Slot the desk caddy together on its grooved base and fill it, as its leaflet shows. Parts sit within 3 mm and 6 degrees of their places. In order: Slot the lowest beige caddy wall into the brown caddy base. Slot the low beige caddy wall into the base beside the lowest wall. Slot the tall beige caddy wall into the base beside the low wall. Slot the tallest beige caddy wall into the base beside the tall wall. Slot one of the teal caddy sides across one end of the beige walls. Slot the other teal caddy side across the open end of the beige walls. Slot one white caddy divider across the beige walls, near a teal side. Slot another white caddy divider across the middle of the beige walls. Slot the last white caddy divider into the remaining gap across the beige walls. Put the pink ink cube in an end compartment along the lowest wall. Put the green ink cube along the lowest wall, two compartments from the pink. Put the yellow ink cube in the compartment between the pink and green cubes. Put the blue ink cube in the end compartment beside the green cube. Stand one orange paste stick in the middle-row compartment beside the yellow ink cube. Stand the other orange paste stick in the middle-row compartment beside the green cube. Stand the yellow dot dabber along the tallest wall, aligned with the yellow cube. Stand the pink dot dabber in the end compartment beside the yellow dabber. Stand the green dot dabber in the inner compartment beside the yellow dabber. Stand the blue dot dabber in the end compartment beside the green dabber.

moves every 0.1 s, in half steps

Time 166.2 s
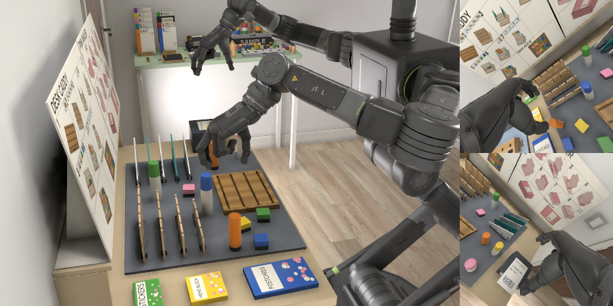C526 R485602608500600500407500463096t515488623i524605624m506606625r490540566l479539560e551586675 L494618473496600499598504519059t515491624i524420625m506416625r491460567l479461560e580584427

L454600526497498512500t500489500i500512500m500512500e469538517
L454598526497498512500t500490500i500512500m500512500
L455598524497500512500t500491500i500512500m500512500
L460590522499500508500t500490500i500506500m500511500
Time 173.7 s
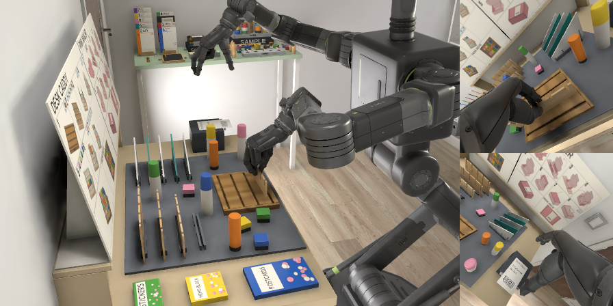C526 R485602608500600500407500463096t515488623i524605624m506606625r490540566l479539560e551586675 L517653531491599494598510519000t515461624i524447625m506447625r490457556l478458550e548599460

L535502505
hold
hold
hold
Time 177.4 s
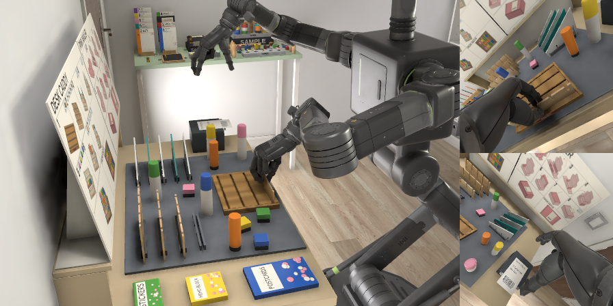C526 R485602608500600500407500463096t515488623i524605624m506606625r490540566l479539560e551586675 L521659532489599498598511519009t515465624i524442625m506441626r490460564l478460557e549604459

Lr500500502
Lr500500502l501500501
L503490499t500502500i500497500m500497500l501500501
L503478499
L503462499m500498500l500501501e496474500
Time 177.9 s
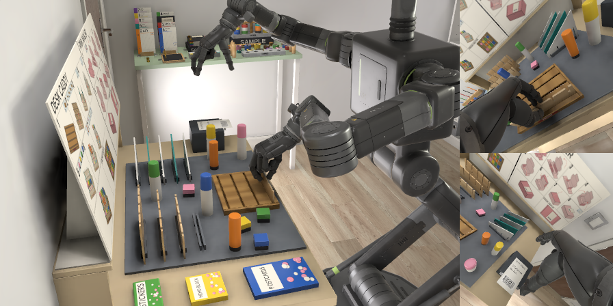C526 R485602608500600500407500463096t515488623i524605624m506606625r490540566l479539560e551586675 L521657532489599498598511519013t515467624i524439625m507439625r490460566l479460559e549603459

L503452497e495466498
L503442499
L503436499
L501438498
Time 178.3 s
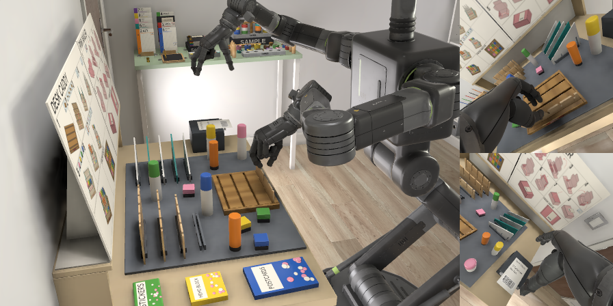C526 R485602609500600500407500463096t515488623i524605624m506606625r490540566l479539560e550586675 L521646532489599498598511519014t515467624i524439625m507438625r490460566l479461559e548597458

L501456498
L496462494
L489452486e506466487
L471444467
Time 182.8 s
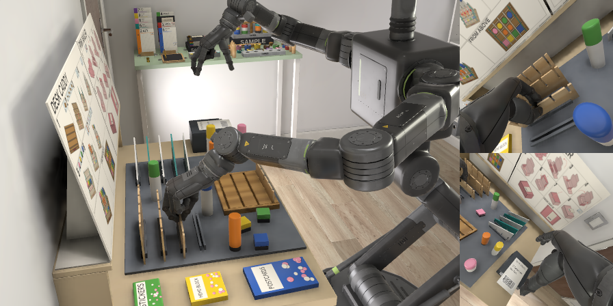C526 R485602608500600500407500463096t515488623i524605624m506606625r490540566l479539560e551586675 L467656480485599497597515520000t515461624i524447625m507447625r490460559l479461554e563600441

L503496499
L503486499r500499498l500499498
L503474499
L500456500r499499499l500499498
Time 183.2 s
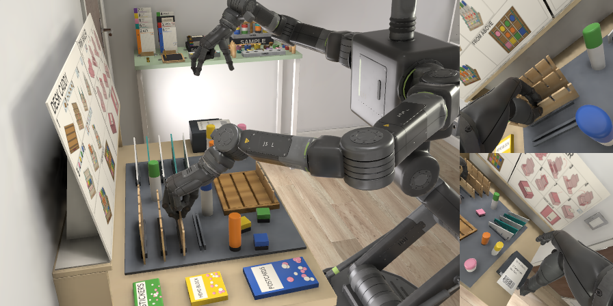C526 R485602608500600500407500463096t515488623i524605624m506606625r490540566l479539560e551586675 L467653480485599497597515520000t515461624i524447625m507447625r490459557l478459552e563599441

L502440501
L502426501e500462496
L503426499r500499499
L501436498
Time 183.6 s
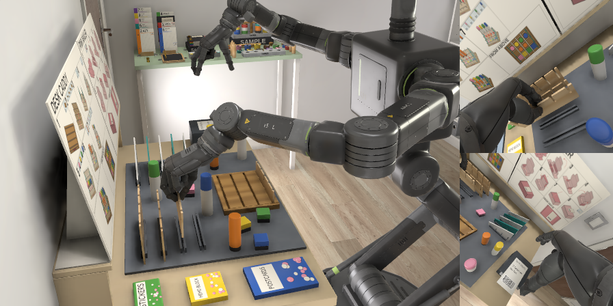C526 R485602608500600500407500463096t515488623i524605624m506606625r490540566l479539560e551586675 L467640480485599497597515520000t515461624i524447625m507447625r490458556l478458551e563593440

L503456499
L504462502
L507454505
L515438520
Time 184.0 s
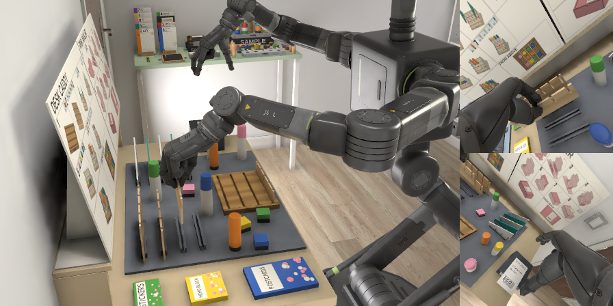C526 R485602608500600500407500463096t515488623i524605624m506606625r490540566l479539560e551586675 L467631481485599497597515520000t515461624i524447625m507447625r490457556l478458551e563590440

L530434542498500499500
L544442563499502497500e491464511
L556462581e486470516
L563482591497500497500e479480523
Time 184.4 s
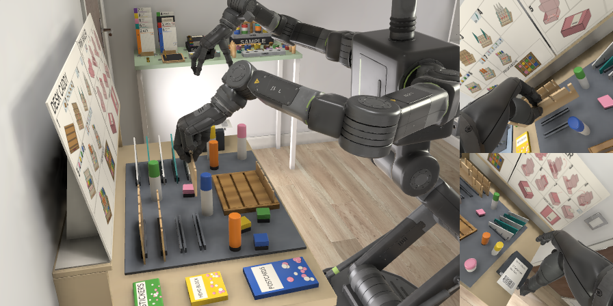C526 R485602608500600500407500463096t515488623i524605624m506606625r490540566l479539560e551586675 L476622494486599496597514519000t515461624i524447625m507447625r490457556l478458551e562584441

L565494596e474486528
L565496596498500495500
L565498594
L564506592498500495500
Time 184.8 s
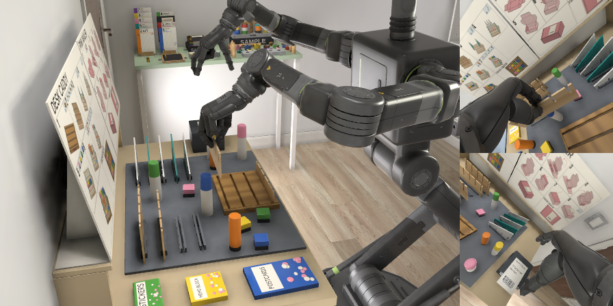C526 R485602609500600500407500463096t515488623i524605624m506606625r490540566l479539560e551586675 L489621513489599495597512519000t515461624i524447625m507447625r490457556l478458551e556581448

L563516589
L554532576499500497500
L539550555e474516539
L522554529
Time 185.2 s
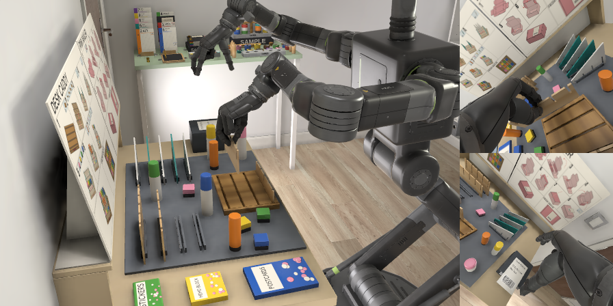C526 R485602609500600500407500463096t515488623i524605624m506606625r490540566l479539560e551586675 L499629526490599493597511519000t515461624i524447625m507447625r490457556l478458551e550583457

L510542511
L506534501
L505536498
L511548500
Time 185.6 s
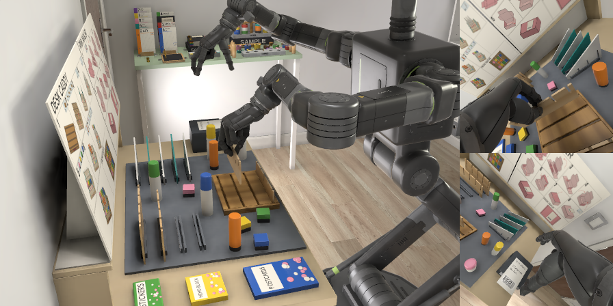C526 R485602608500600500407500463096t515488623i524605624m506606625r490540566l479539560e551585675 L500637527490599494598511519000t515461624i524447625m507447625r490457556l478458551e549587458

L519556502
L533552506500500500500
L547538508i498507497e498518505
L551524509
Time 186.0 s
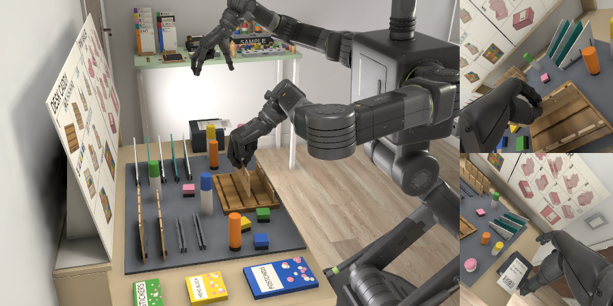C526 R485602608500600500407500463096t515488623i524605624m506606625r490540566l479539560e551586675 L506647529490599494598511519000t515461624i524447625m507447625r490457556l478458551e549593458

L546514509
L533508506
L517502501
hold
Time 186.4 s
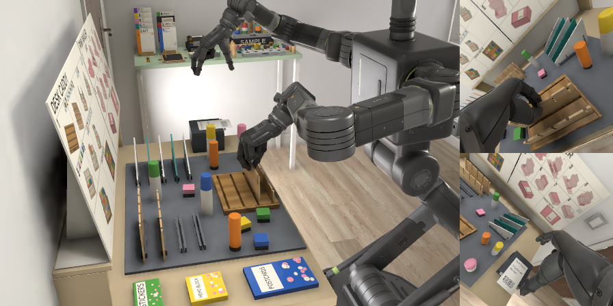C526 R485602609500600500407500463096t515488623i524605624m506606625r490540566l479539560e551586675 L511648530490599494598511519000t515461624i523447625m507447625r490457556l478458551e548595459

hold
L503498499
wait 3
L503498499
hold
hold
L503504499
L502508501499500502500i499506498m498508496
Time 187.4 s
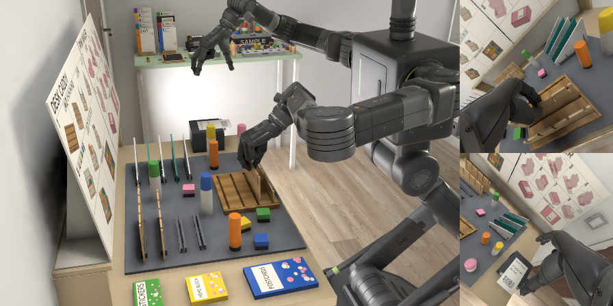C526 R485602608500600500407500463096t515488623i524605624m506606625r490540566l479539560e551586675 L512649530490599494598511519000t515461624i523447625m507447625r490457556l478458551e548595459

L502510501
L501506498
L501506498
L501508498
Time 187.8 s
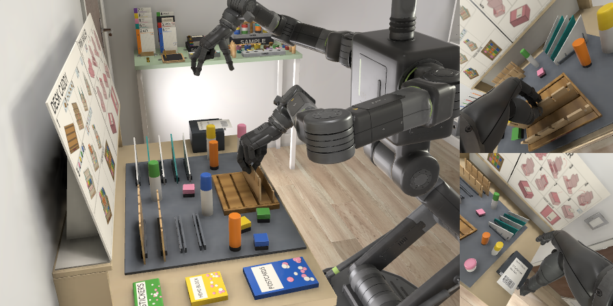C526 R485602609500600500407500463096t515488623i524605624m506606625r490540566l479539560e551586675 L511651530490599493597511519000t515461624i524447625m506447625r490457556l478458551e548596459

L502508501t501485494m500507497
L502508501502500501500
L503506499504500502500
L503506497506500501500
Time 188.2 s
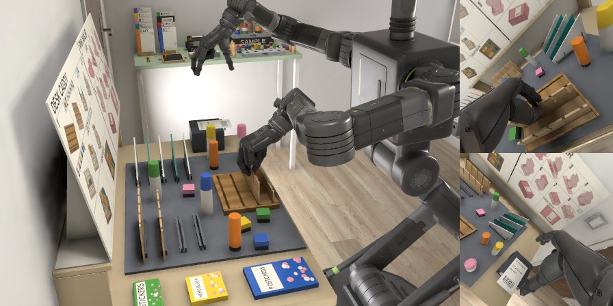C526 R485602609500600500407500463096t515488623i524605624m506606625r490540566l479539560e551586675 L511653530489599494597511519000t515460624i524447625m506447625r490457556l478458551e548598459

L504506495
L504506495504500502500
L502506496
L502504496502500501500
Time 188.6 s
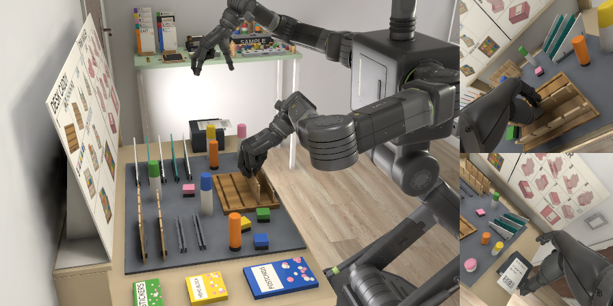C526 R485602608500600500407500463096t515488623i524605624m506606625r490540566l479539560e551586675 L512654530489599497597512520000t515460624i524447625m507447625r490457556l478458551e549599457

L501502498
hold
hold
L503500499
L504500500t501489496i499505498m499506497
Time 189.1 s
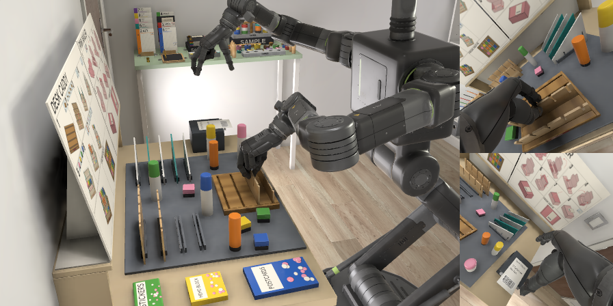C526 R485602609500600500407500463096t515488623i524605624m506606625r490540566l479539560e551586675 L511655530489599497597512520000t515460623i524447625m506447625r490457556l478458551e550599457

Lt500496499i500502499m500502499
Lt500501500i500499500m500499500
Lt500501500i500499500m500499500
Lt500502500i500498500m500498500
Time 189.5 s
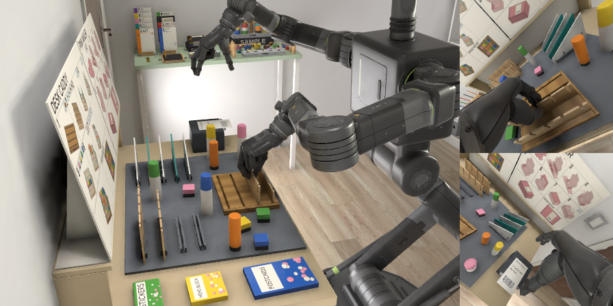C526 R485602608500600500407500463096t515488623i524605624m506606625r490540566l479539560e551586675 L512655530489599497597511520002t514462624i524445626m506445626r490457556l478458551e550600457

Lt500502500i500498500m500498500
Lt500502500i500498500m500498500
Li499497500m500497500r500502502l500501501
Lr500502506l501502505
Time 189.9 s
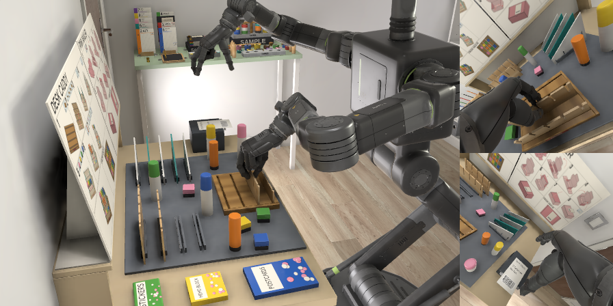C526 R485602608500600500407500463096t515488623i524605624m506606625r490540566l479539560e551586675 L512655530489599497597511520008t514464624i524442625m506442625r490459557l478459551e550600457

Lr500500505l500501504
Lr500500503l501502503
Lt501501501r500500502l501501504
Lr500500502
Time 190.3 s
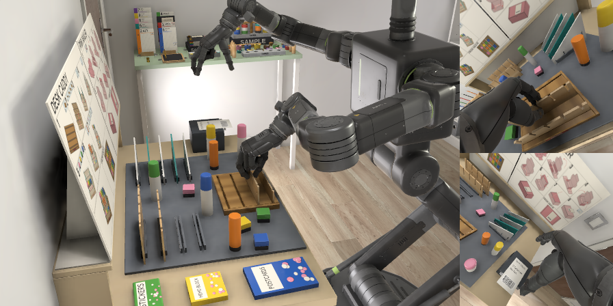C526 R485602608500600500407500463096t515488623i524605624m506606625r490540566l479539560e551586675 L512655530489599497597511520009t515465624i524441625m506441626r490459562l479461557e550600457

Lr500500502l500499503
Li500499500m500499500r500500502l500500501
L503488499t500502500i500498500m500498500r500500502l500500501
L503476499i500498500m500498500e497482503
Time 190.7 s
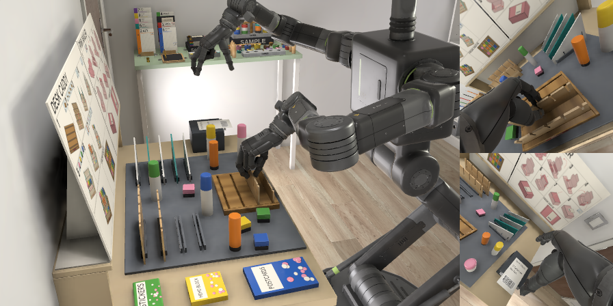C526 R485602608500600500407500463096t515488623i524605624m506606625r490540566l479539560e551586675 L512654530489599497597511520012t515466625i524440625m506440626r490459565l479461559e550599457

L503462499r500501501e496470498
L503452499r500501501e497470503
L503444499e498470499
L501442498
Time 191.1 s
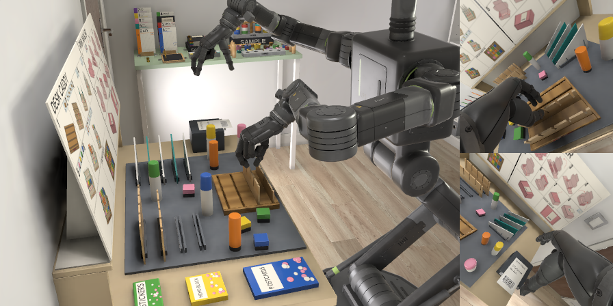C526 R485602609500600500407500463096t515488623i524605624m506606625r490540566l479539560e551586675 L512645530489599497597512520013t515467625i524439625m506439626r490460566l479461559e549594457

L501450498
L501464498
L493464490
L483454479
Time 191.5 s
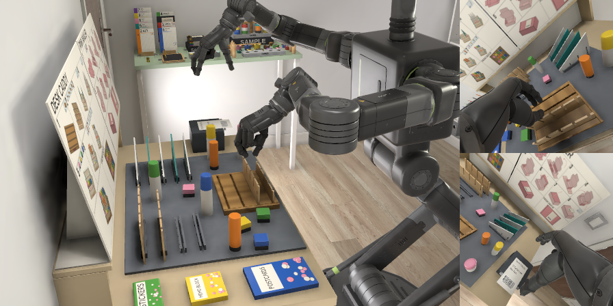C526 R485602609500600500407500463096t515488623i524605624m506606625r490540566l479539560e550586675 L511637529489599497597511520013t515467625i524439625m506439626r490460566l479461559e549590456

L461454459499500502500
L443464442e528478462
L427478426e532486457
L422488420501500503500e534494458
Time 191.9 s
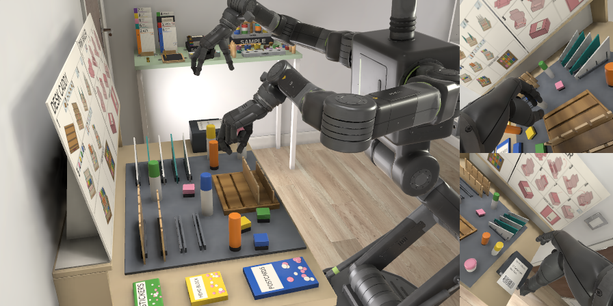C526 R485602608500600500407500463096t515488623i524605624m506606625r490540566l479539560e551586675 L498630518488599497597512519013t515467625i524439625m506439626r490460566l479461559e554585450

L421498417
L418498418
L420498419498500504500
L422498420
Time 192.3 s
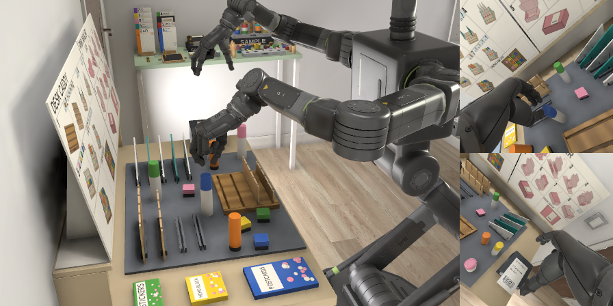C526 R485602608500600500407500463096t515488623i524605624m506606625r490540566l479539560e551585675 L482630502487599497597513519013t515467625i524439625m506439626r490460566l479461559e559587444

L422498420500500504500e505502493
L422498420e501500498
L420498419e497502503
L423504422500500504500e491508509
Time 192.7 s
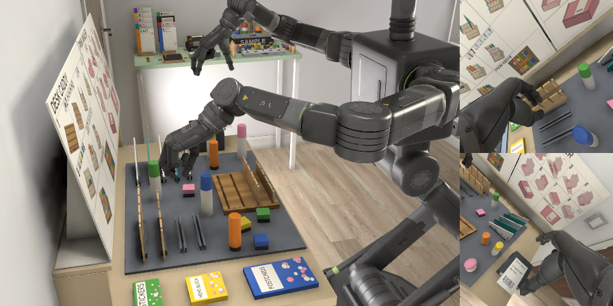C526 R485602608500600500407500463096t515488623i524605624m506606625r490540566l479539560e551586675 L465631486486599497597514519013t515467625i524439625m506439626r490460566l479461559e559587443

L433516433
L452524450
L474528471
L490524487
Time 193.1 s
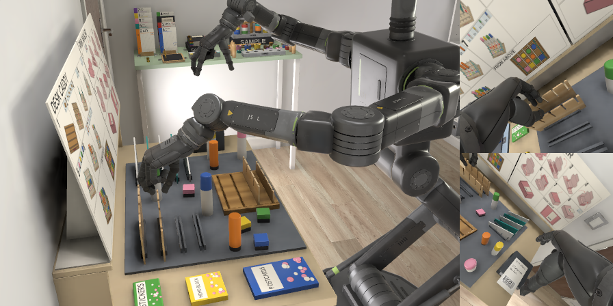C526 R485602608500600500407500463096t515488623i524605624m506606625r490540566l479539560e551586675 L456635477485599497597515519013t515467625i524439625m506439626r490460566l479461559e558590445

L499526497
L502534501
L502538501
L503534499
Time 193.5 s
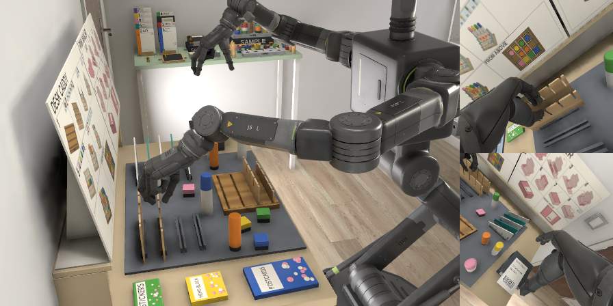C526 R485602608500600500407500463096t515488623i524605624m506606625r490540566l479539560e551586675 L456642478485599497597516519013t515467625i524439625m506439626r490460566l479461559e557593446

L503520499
hold
hold
hold
